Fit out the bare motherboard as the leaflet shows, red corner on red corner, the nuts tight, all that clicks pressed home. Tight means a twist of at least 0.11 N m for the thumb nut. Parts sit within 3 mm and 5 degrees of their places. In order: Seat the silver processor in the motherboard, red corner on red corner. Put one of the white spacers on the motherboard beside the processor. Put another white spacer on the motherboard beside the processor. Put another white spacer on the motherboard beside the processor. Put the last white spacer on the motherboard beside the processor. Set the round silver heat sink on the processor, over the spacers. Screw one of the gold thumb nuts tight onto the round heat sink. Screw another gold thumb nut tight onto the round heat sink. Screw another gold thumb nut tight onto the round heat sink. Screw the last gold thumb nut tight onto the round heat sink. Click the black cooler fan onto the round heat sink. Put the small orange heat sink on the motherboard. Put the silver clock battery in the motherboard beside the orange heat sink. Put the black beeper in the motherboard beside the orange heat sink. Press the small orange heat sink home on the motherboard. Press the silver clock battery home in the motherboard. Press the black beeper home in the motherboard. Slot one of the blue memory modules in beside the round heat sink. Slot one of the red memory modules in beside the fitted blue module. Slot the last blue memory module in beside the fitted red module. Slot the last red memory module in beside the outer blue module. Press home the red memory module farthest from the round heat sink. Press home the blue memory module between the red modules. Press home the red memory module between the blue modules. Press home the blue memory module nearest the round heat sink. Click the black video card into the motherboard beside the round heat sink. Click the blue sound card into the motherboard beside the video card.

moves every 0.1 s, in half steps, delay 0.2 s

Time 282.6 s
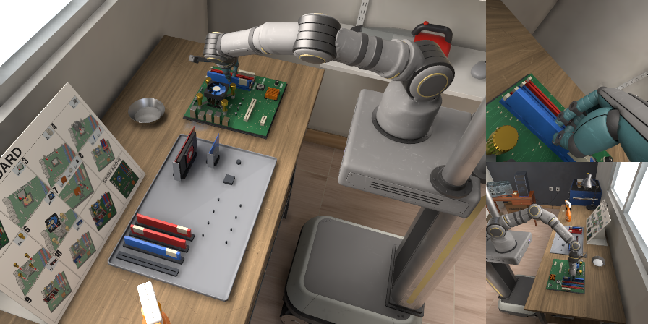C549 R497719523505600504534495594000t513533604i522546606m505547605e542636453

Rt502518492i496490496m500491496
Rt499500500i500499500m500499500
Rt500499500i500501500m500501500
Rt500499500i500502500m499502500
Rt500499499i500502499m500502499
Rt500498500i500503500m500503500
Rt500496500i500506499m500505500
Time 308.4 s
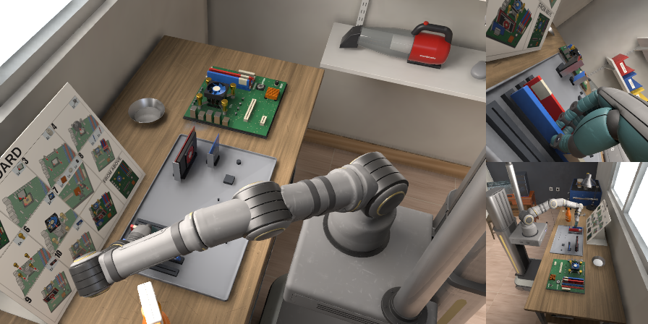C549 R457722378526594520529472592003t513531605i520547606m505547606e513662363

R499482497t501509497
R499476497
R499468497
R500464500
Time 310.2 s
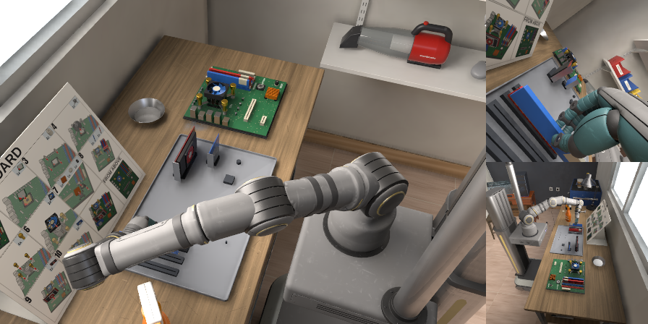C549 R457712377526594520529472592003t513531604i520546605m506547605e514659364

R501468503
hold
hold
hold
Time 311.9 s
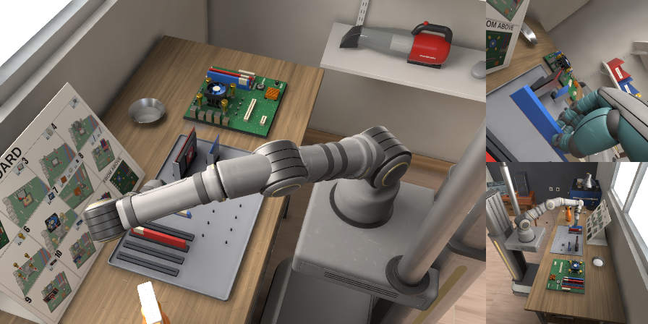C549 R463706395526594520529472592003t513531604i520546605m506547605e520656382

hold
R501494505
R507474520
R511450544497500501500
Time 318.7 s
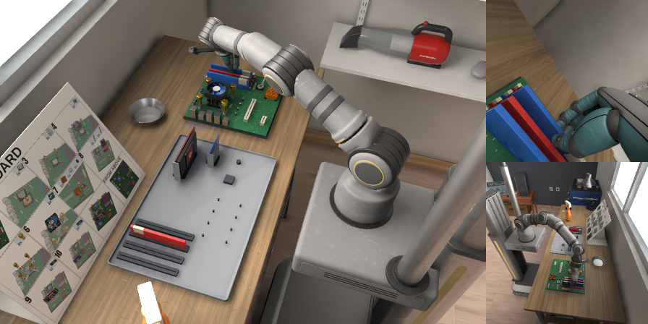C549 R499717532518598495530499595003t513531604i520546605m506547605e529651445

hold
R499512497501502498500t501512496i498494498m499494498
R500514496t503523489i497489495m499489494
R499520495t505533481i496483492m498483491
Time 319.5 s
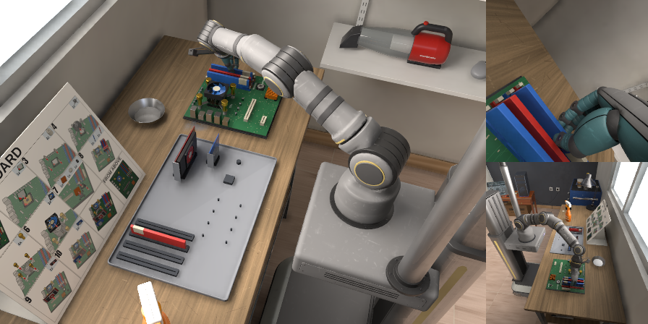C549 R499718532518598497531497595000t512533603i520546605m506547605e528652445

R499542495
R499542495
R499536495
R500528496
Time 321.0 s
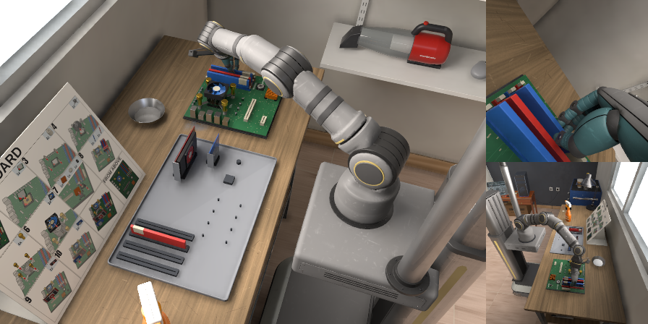C549 R499719531519598496531498595001t513533604i520546605m506547605e528652445

Rt500498500i500502500m500502500
Rt500497500i500502500m500502500
Rt500494500i499504499m500504499
Rt500493501i499503500m499503500
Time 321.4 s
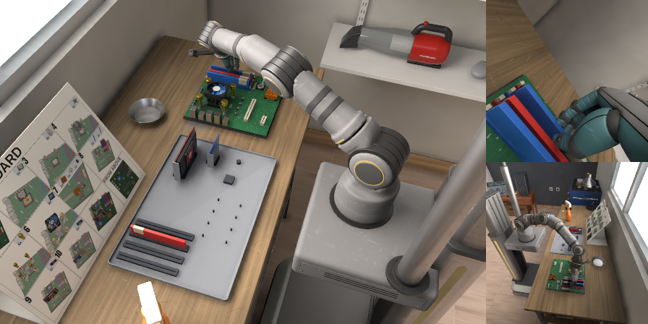C549 R499719531519598496531498595004t513532604i521549606m506549606e528652445

Rt500492501m499502500
Rt501492501
R501504498t501491502
R502502501t501491502
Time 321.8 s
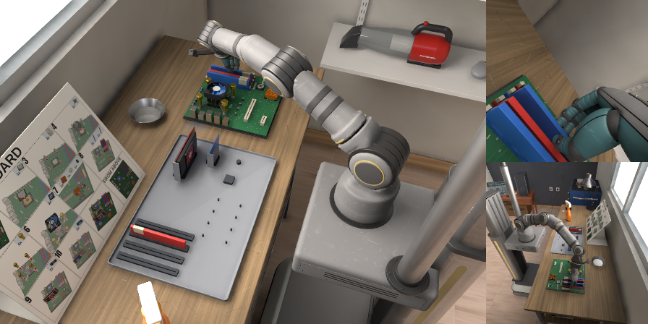C549 R499719532519598496531498595010t512530603i520552605m506553605e528652445

R502490501t501490502
R500468500t500491502
R494440483500488500500t500491502
R485412454499472502500
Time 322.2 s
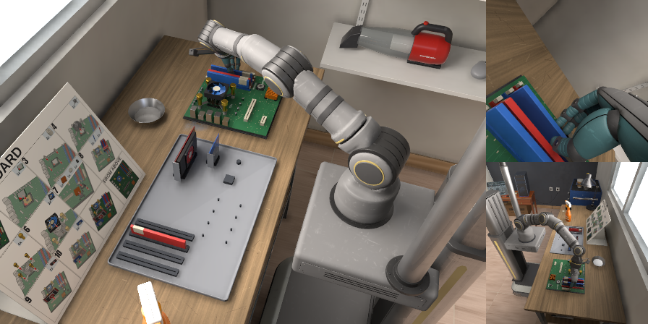C549 R500719532519598496531498595013t513527604i520553606m505553605e528652446

R472410414499446502500t499495501
R463424371498420503500t499503500
R453450337497400505500t500506499
R449474316496388507500t500506499
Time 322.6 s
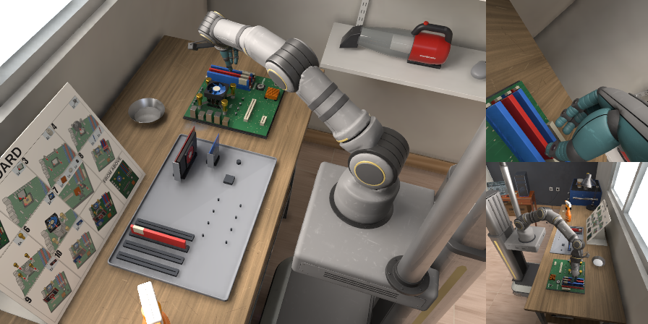C549 R498709527518598498520499598021t513519606i520553606m505553605e530642440

R448492306493382508500
R447500303494380506500
R447502303494378506500
R446500305494378506500
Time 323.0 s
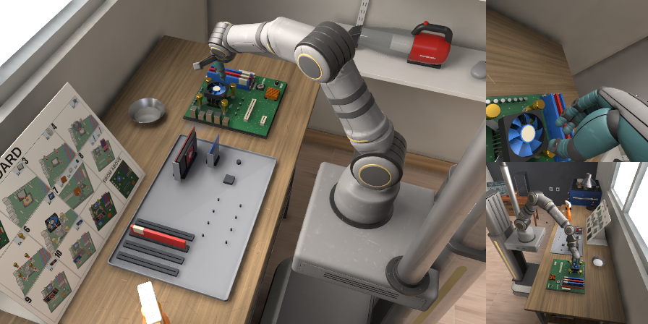C549 R490702503514599506467500594015t513525605i520553606m505553605e543623424

R447500308494380506500
R448498310493380503500
R445498311493380503500
R442498312493378500500
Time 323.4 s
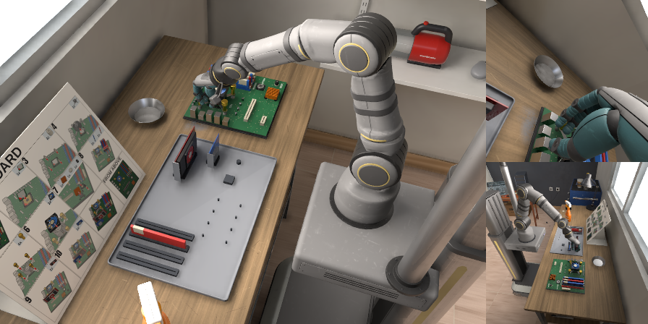C549 R482703473507599509417500556015t513526605i520553606m505553605e558615419

R440498311491378499500
R440498308489378498500
R440496308488378497500e454526550
R440496308488378497500
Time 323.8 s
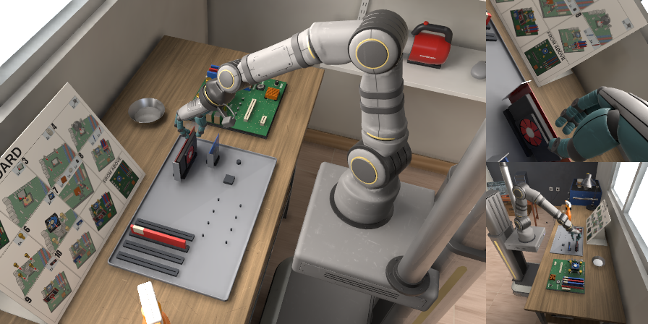C549 R474703445502600510400502498015t513526605i520553606m505553605e561614420

R443500315489380496500
R444510320489384496500
R450528338489396496500
R458552363490412497500
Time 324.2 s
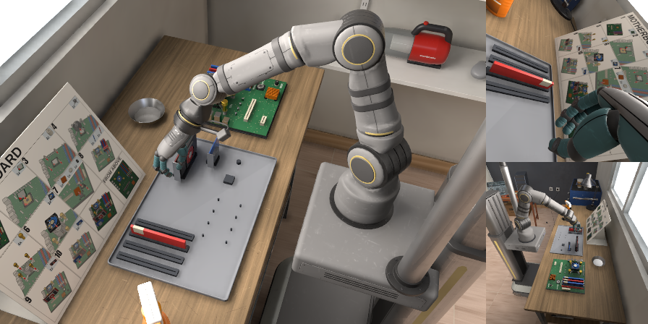C549 R465703416499600506421503439015t513526605i520553606m505553605e553618427

R470568398495434497500
R482574433497458498500
R489562463498476499500
R496540484
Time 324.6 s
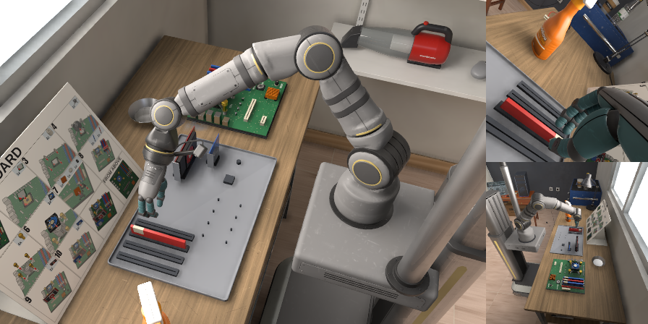C549 R458709393500600501460501408015t513526605i520553606m505553605e537630431

hold
hold
hold
hold
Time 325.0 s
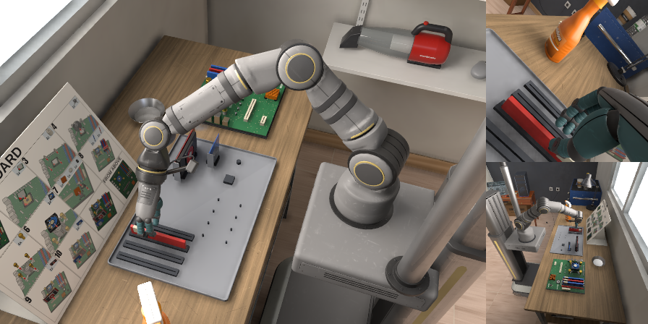C549 R457716388500600500470501405015t513526605i520553606m505553605e531636431

hold
hold
R501498503
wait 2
R503514502
R503526502499502502500
R503532502
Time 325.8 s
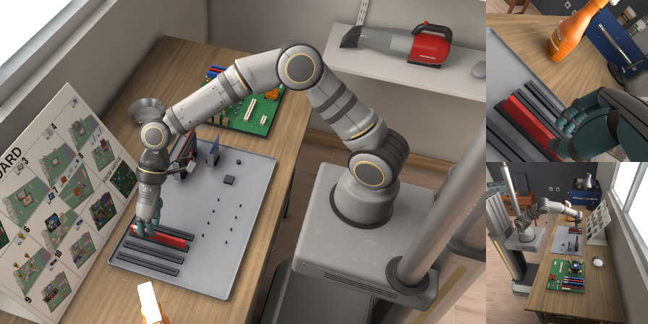C549 R457716388500600500470500405015t513526605i520553606m505553605e531636431

R503526502
R502516501
hold
hold
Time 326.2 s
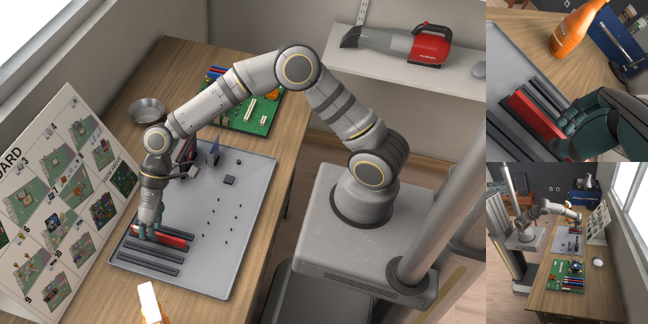C549 R457721389500600500469500405015t513526605i520553606m505553605e530637432

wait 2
Rt500505500i500494500m500495500
hold
Rt500505500i500494500m500495500
Rt500505500i500493500m500495500
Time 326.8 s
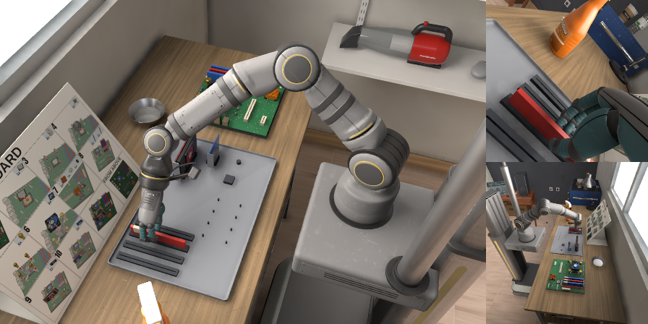C549 R458721389500600500469500405012t513527605i520551606m505552605e530638432

Rt500501500i500499500m500495500
Rt500504499i499497499m500499499
Rt501509497i499496498m500498498
Rt501513495i499494497m499497497
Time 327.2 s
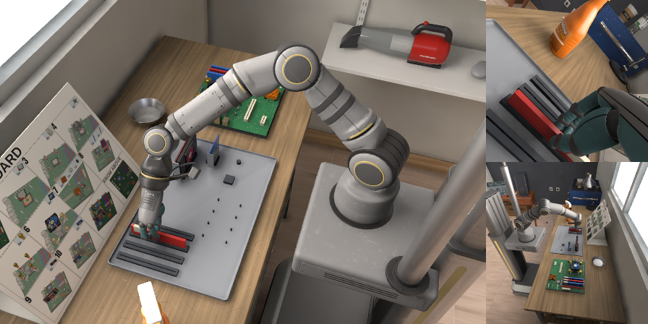C549 R458721389500600500469500405004t513530605i521546606m505547606e530638432

hold
Rt501510496
Rm500496498
Rt501510497
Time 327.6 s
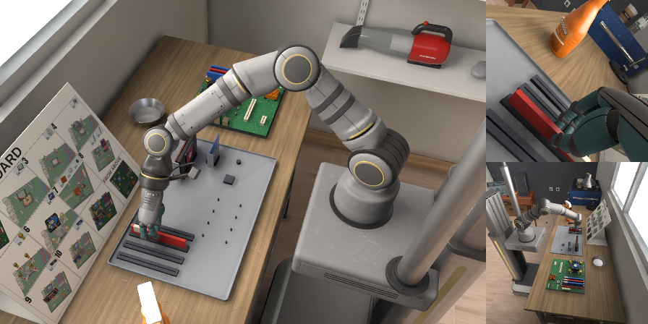C549 R458721389500600500469500405003t513531604i521546606m505547605e530638432

R501492503
R501478503
R501450505500502500500
R503418511500506500500
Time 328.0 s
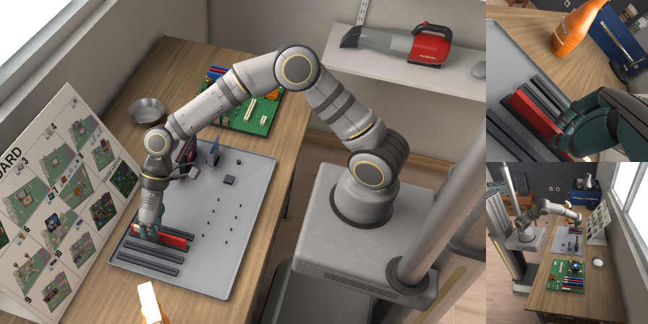C549 R458721389500600500469500405003t513531604i521546605m505547605e530638432

R509392531500518500500
R519376565500538500500
R531386600500562500500
R542412637500582500500
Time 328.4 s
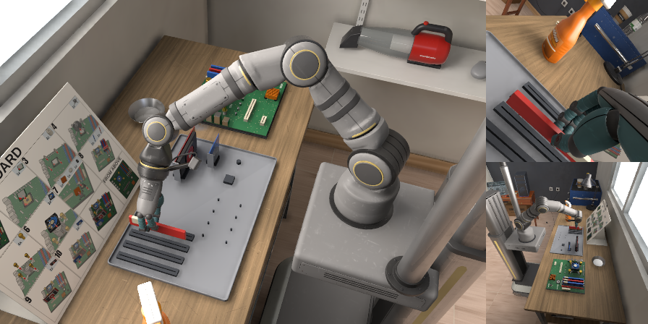C549 R458712390499600500466500406003t513531604i521546605m505547605e534633431

R549446657498596499500
R554472672498606499500
R554490679500610500500
R555496682501612498500
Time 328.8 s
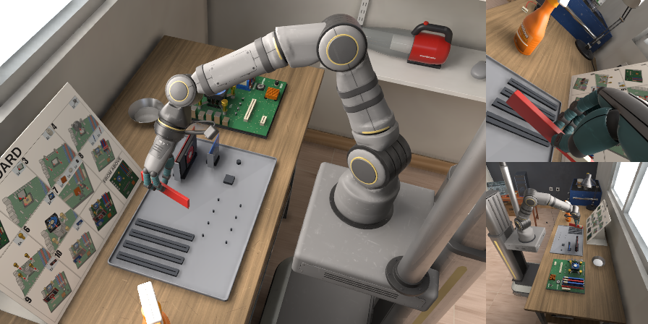C549 R462698404499600500440500420003t513531604i521546605m505547605e550621429

R555498682501612498500
R555498682500610500500
R555498682500610500500
R555500682500610500500
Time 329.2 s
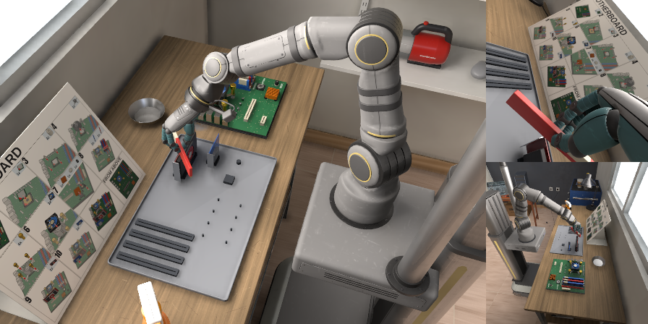C549 R471696434500600500404500472003t513531604i521546605m505547605e562615422

R555500682501612498500
R553500681503612499500
R552498682503612499500
R552498682502612501500
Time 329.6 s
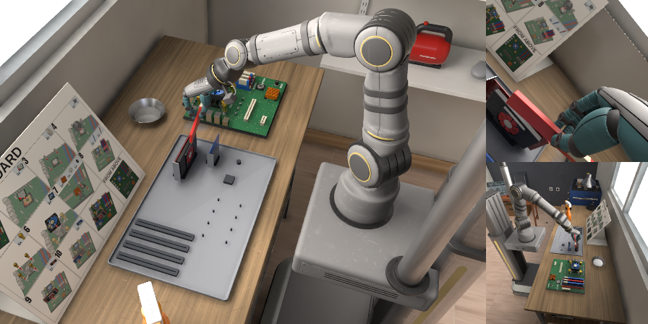C549 R479696461500600499404500529003t513531604i521546605m505547605e565614420

R551498684503612499500
R553500685503612499500
R552502682504610498500
R551504680504610498500
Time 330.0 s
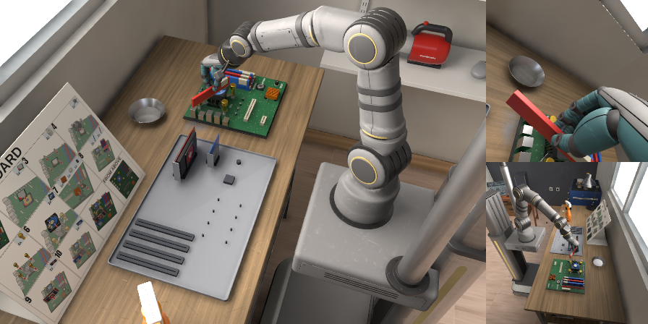C549 R487695488500600498436501577003t513531604i521546605m505547605e560616424

R549516671504604498500
R544534657504596498500
R536558631504580498500
R527580600504562498500
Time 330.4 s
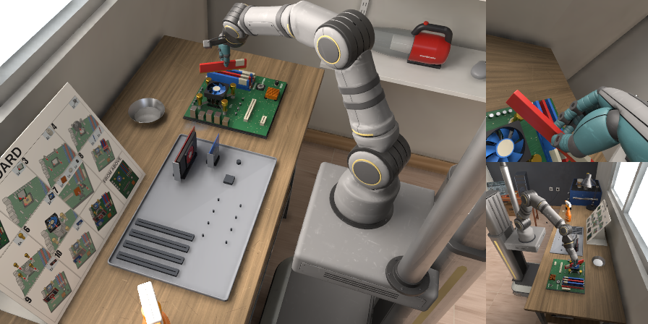C549 R494696512499600498481502598003t513531604i521546605m505547605e549623433

R517588569504542498500
R510584541504526498500
R504566521
R502540508
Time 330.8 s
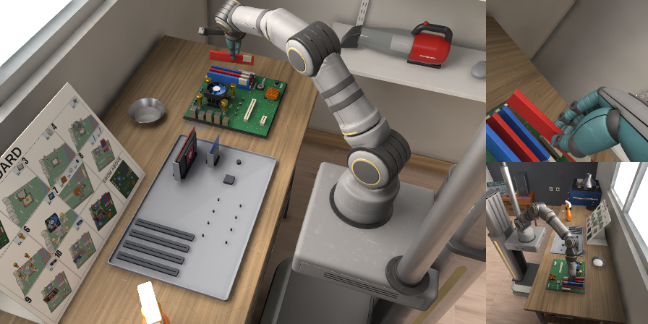C549 R500706533500600499525501597003t513531604i521546605m505547605e538637444

hold
hold
hold
hold
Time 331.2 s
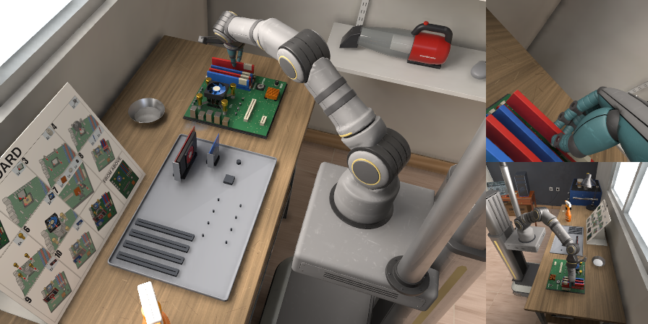C549 R501714535500600500530500595003t513531604i521546605m505547605e536642446

hold
hold
R500500500
R498500499
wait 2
R502504501492504502500
R503506502486508503500
R503506502486508503500
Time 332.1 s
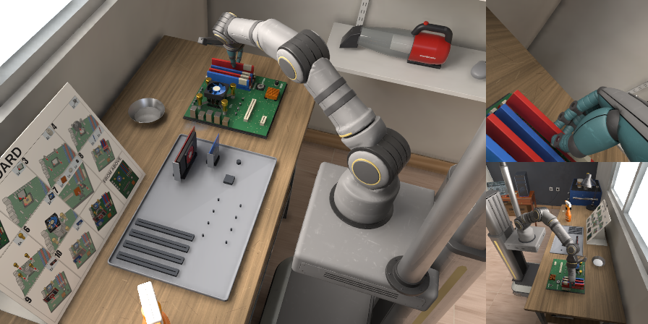C549 R501714535500600501530499595003t513531604i521546605m505547605e535643446

R502504501489506503500
Rt502511496i498493498m500497499
hold
hold
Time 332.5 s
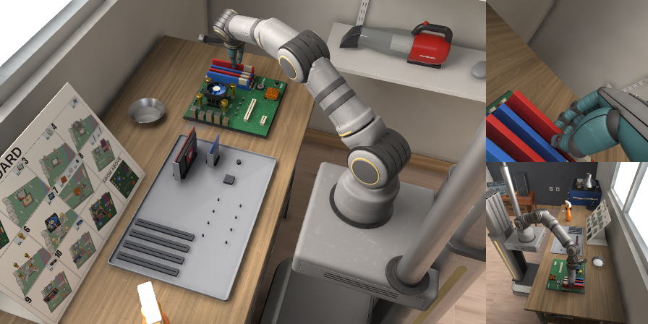C549 R501715535499600495534506594003t513531604i521546605m505547605e536644449

hold
R502498501508502498500
R503498499514504497500
R501496498514504497500
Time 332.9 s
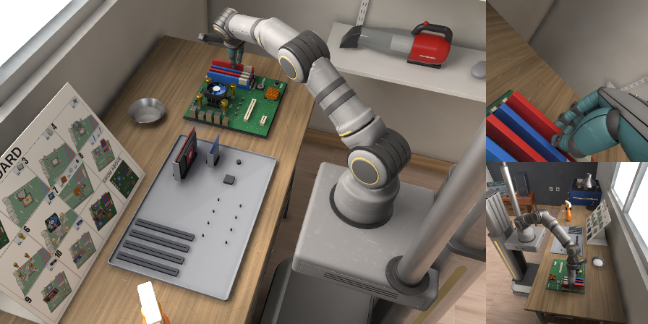C549 R501715535498600493534507594003t513531604i521546606m506547605e536645449

hold
R500498500
hold
hold
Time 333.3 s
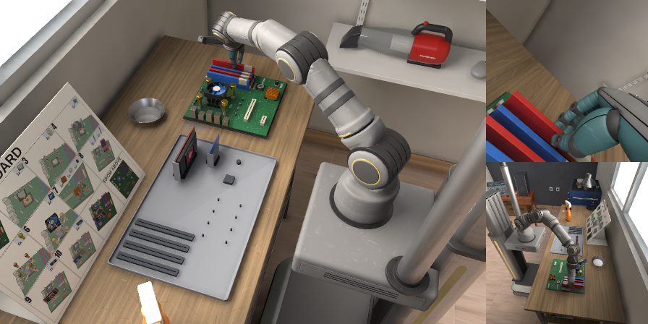C549 R501715535500600499536501593003t513531604i521546606m506547605e535644447

R500500500503502499500
R500502500504504498500
R500508500
R500514500
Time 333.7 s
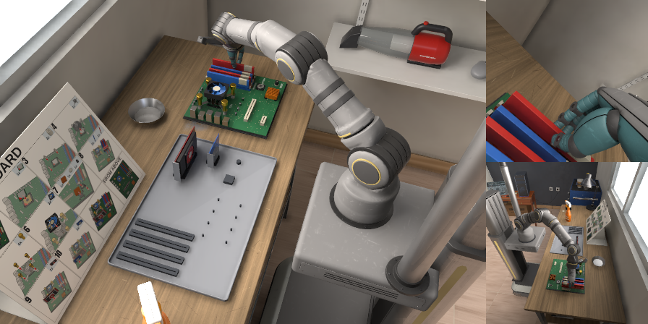C549 R501715535500600500536500593003t513531604i521546606m506547605e535644447

R500516500
R500516500
R500514500
R498514499t502509497m499495498
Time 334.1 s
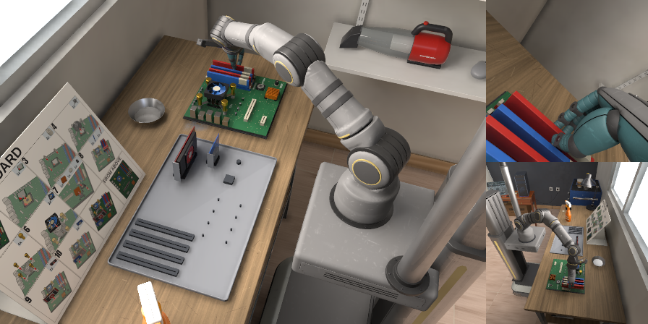C549 R501717535501600501538498593003t513532604i521546606m506548605e534645447

hold
hold
hold
R498512496504500498500t503513496i497491496m500493497
R498514496507502497500t504523490i496485494m499488494
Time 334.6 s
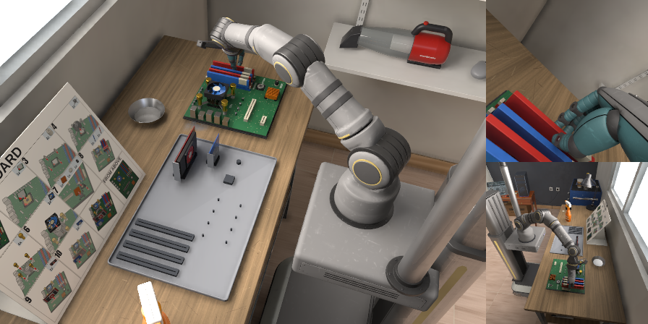C549 R501718535501600502538498593002t513532604i521546606m505548605e533646447

R497520493507502497500t506533481i495480490m499483490
R499528495
R499534495t507533480i495480489
R499540495t505533480i495481490
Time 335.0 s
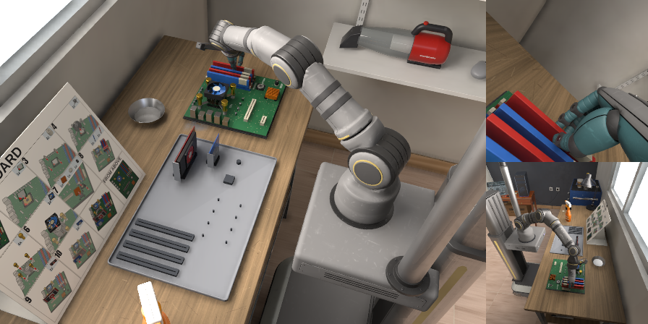C549 R501718535502600505538495592001t512533604i520545606m504547605e532646446

R499544495
R497544493
R497544493
R499538495497500498500
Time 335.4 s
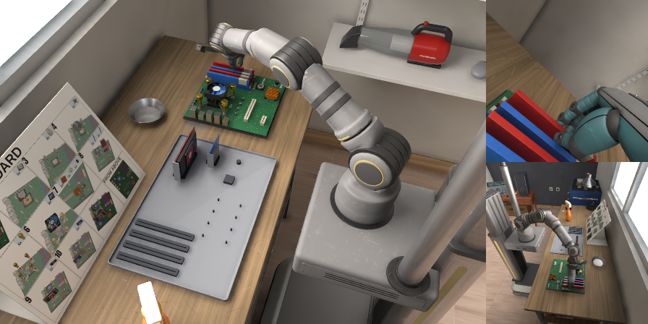C549 R501719535502600506538494592000t512535603i521546606m504548605e532646445

R498530496
R499520497
R498510499
R500504500
R500502500
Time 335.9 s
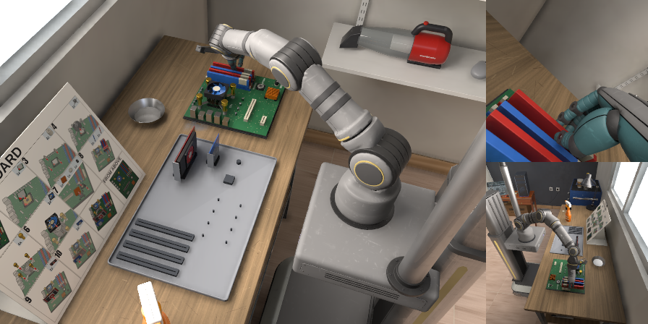C549 R501719535502600506538493592000t512535603i521547606m504548605e531647445

hold
hold
hold
Rt504525487i496485493m500486493
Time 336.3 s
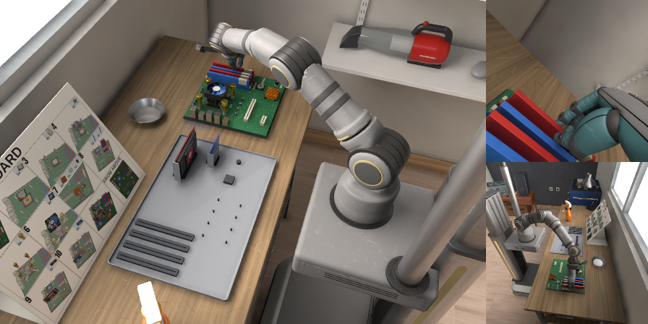C549 R501719535503600505538494592000t512534603i521546606m504548605e532646445

Rt501509497i498495498m500495498
Rt499500500i499501500m499500500
Rt499500499i498502500m499501500
Rt500499500i499502500m499502500
Rt500498500i499502500m499502500
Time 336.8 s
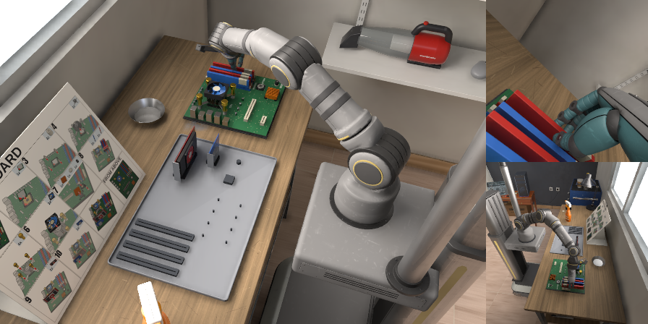C549 R501719535502600505538494592003t512533604i522548606m505550606e532646445

Rt500494500i500505499m499504499
Rt500492500i499504499m500504499
Rt501491502m501502500
Rt501491502i499501500m501499500
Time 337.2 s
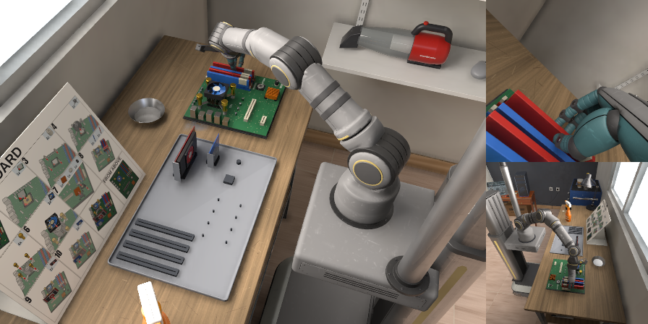C549 R501719535502600505538495592008t512532603i521551605m504553605e532646445

Rt501490502
R498504499t501490502
R499500502i500499500
R499484502t500490502
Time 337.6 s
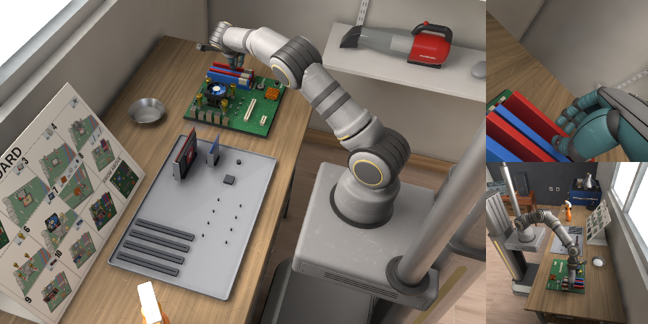C549 R501719535502600505538495592011t513530603i520553605m505553605e532646446

R498468499t500490502
R497466498
hold
hold
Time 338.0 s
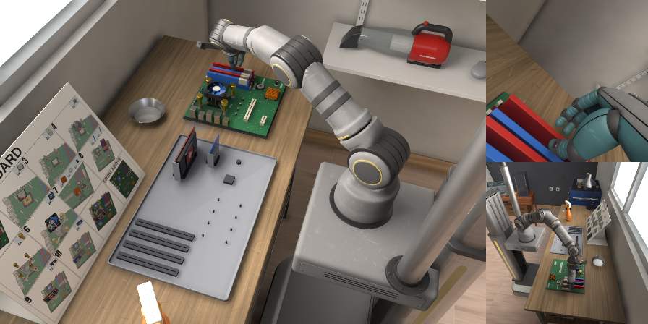C549 R501717536503600505538495592016t513524605i520552605m505553605e532646446

R500496500t500501500
Rt500506499
hold
Rt500505499
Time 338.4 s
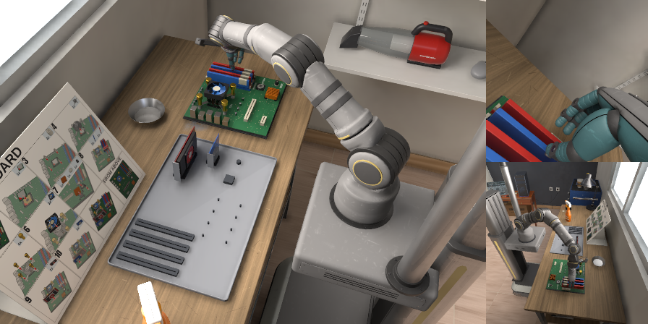C549 R501714535503600505538495592020t513520605i520552605m505553605e533644445

hold
Rt503503500i500504501m500501501
Rt523512497i502522501m501511504
Rt538527487i503544494m501538503
Rt537540474i502555481m499561490
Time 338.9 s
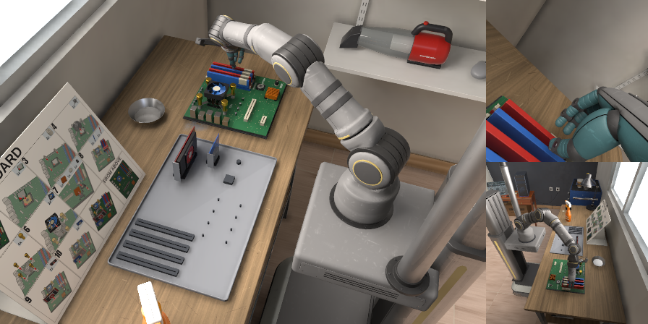C549 R501714535503600505538495592015t513526604i520553605m505553605e533644445

Rt517546465i500542479m498555482
Rt497538468m498533483
Rt491521482i499508493m499513490
Rt493507495i499500500m500503497
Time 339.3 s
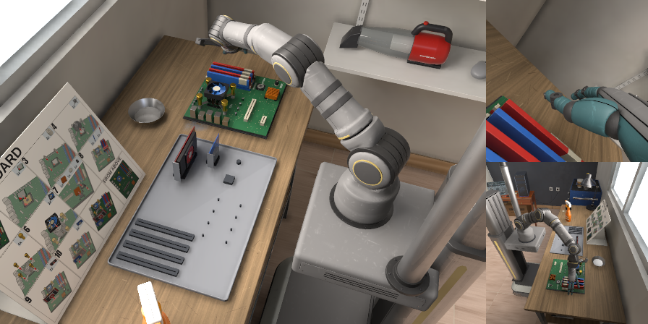C549 R501714535503600505538495592033t559564581i523609592m505611601e533644445

Rt498495505i495481514m499482510
Rt494483510i492454522m499443512
Rt486471510i494435516m501421484
Rt475464501i498444505m502438461
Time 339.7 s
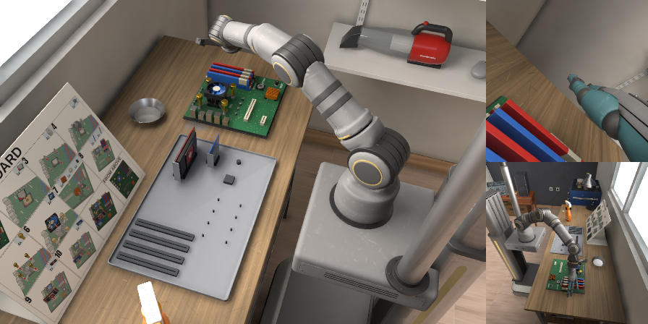C549 R501714535503600505538495592019t550584566i520612590m504619595e533644445

Rt476468494i501465497m503471464
Rt484480496i500486497
Rt491490498i500496499m500498494
Rt497498498m500500496
